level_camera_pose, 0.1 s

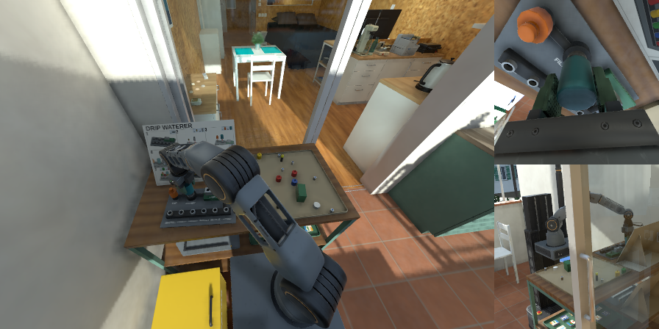R -267 597 429, -1 100 0, 45 1 90, 44. Base. Head -7 47. Camera 693, 0 73 68, 100 0 0
R433649357499600500545501590044 B500500500 E500500

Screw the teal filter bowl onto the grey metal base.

R433650357499600500545501590034
